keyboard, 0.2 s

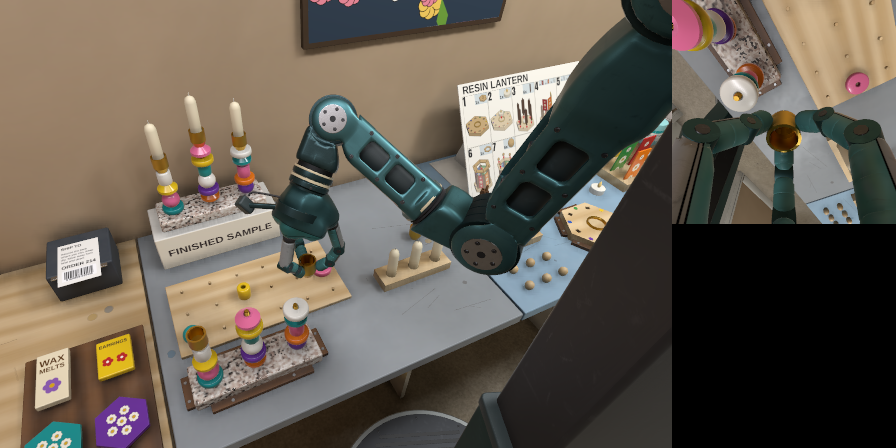R -32 535 481, 1 100 1, 56 -1 83, 24, tips 0 -20 151, 17 10 151, -18 10 152. Base. Camera 730, 2 68 73, 100 -3 0

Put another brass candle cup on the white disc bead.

> a9 r14 s29 q5 x14
